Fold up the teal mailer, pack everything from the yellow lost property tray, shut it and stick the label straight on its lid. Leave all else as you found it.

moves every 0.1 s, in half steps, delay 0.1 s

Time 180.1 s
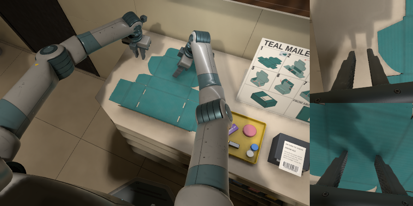C563 R508729411468594513464500407059e533662318 L462724432498599515593507465026e402640364

hold
hold
hold
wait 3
L502502500
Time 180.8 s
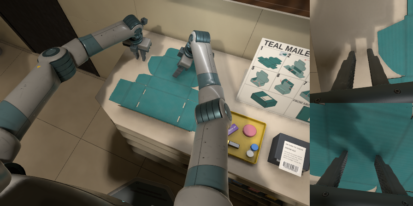C563 R508729411468594513464500407059e532662318 L462726432499599515593507465026e403642363

hold
hold
hold
R498526496500500500481 L511502511500504500500
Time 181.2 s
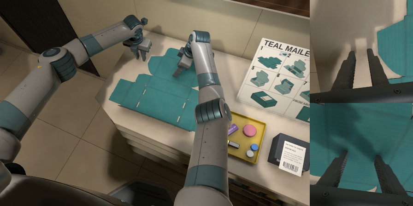C563 R508729411468594513464500407059e532662318 L463726432499599515593507465026e404642363

L521506521500508500500
L523514520
L515522511
L506524502
